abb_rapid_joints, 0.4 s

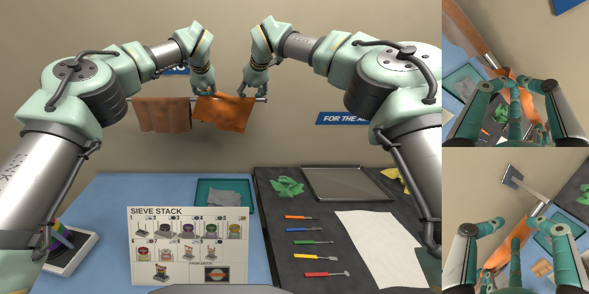R joints 118 11 -110 50 -107 76 19, 766 -118 1356, 65 0 -76, -76 0 -65, 43, tips 0 -30 147, 26 15 147, -25 15 147. L joints 114 5 -102 46 -117 80 21, 770 62 1351, 67 -1 -74, 74 0 67, 0, tips 0 11 145, 5 -4 144, -6 -4 144. Torso joints 505. Base. Head 0 36. Camera 117 0 1555, 81 0 -59, 0 -100 0
T_ROB_R: MoveAbsJ [117.7,10.8,-110.0,49.8,-107.1,76.2,19.0], vmax, fine, tool0;
T_ROB_R: g_MoveTo 43.2;
T_ROB_R: Set_thumb [0.0,-29.9,147.0];
T_ROB_R: Set_index [25.6,14.7,146.6];
T_ROB_R: Set_middle [-25.4,14.8,146.9];
T_ROB_L: MoveAbsJ [113.7,5.0,-101.6,45.7,-117.2,79.7,20.8], vmax, fine, tool0;
T_ROB_L: g_MoveTo 0.5;
T_ROB_L: Set_thumb [0.0,11.0,145.2];
T_ROB_L: Set_index [4.9,-4.2,143.7];
T_ROB_L: Set_middle [-5.9,-4.2,143.8];
Set_torso [504.7];
Set_base [0.0,0.0,0.0];
Set_head [0.1,35.9];

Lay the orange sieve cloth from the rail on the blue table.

T_ROB_R: MoveAbsJ [119.3,13.5,-110.6,57.6,-108.0,77.3,23.4], vmax, fine, tool0;
T_ROB_R: g_MoveTo 54.7;
T_ROB_R: Set_thumb [0.0,-36.1,147.0];
T_ROB_R: Set_index [31.2,17.8,146.6];
T_ROB_R: Set_middle [-31.4,17.7,146.9];
T_ROB_L: g_MoveTo 0.0;
T_ROB_L: Set_thumb [0.0,1.6,140.5];
T_ROB_L: Set_index [-5.1,2.7,136.7];
T_ROB_L: Set_middle [4.5,2.8,136.7];
Set_head [0.1,35.8];
